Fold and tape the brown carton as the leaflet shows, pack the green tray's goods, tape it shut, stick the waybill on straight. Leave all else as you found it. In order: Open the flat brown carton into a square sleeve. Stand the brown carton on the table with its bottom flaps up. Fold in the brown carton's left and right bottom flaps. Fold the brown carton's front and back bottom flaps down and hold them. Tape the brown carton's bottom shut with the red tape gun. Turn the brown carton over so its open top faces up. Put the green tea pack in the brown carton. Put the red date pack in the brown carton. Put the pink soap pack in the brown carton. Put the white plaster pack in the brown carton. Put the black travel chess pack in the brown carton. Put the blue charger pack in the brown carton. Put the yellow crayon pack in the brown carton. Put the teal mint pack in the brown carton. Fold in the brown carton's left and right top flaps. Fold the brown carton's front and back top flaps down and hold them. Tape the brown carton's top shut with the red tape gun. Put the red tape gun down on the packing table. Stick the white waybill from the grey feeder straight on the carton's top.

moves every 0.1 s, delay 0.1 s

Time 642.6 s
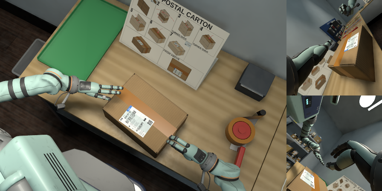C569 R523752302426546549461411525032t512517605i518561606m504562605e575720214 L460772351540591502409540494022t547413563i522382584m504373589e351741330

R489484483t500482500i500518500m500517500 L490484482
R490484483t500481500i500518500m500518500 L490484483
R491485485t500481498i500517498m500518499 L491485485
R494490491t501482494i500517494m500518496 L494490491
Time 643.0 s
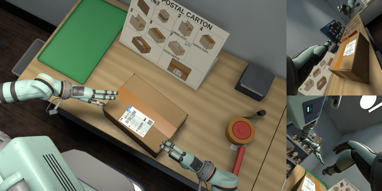C569 R519746295426546549461411525077t512495605i518585606m503583605e575713208 L456766344540591503409540494022t547413563i522382584m504373589e346738328

Rt500484492i500515492m500516493
R499498499t501483490i500518488m500515491
Rt500484489i500517488m500514491
Ri500512490m500512491
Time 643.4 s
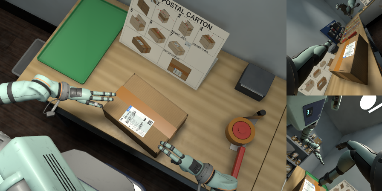C569 R519745294426546548462411525080t513475595i518603596m503603596e575712207 L456765343540591502409540494022t547413563i522382584m504373589e346737328

Rm500508494
Rt500498497i500503497 L499498499
hold
hold
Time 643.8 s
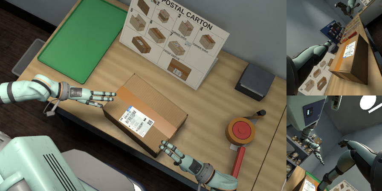C569 R519745294426546548462411525080t513469589i518610590m503610591e575712207 L456765343540591502409540494022t547413563i522382584m504373589e346737328

hold
hold
hold
hold
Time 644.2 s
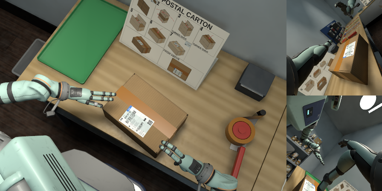C569 R519745294425546548462411525080t513469589i518610590m503610591e575712207 L456765343540591502409540494022t547413563i522382584m504373589e346737328

hold
hold
hold
hold
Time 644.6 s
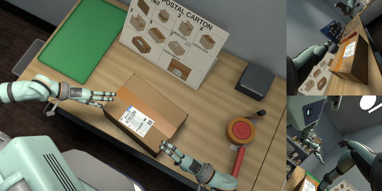C569 R519745294425546548462411525080t513469589i518610590m503610591e575712207 L456765343540591502409540494022t547413563i522382584m504373589e346737328

done
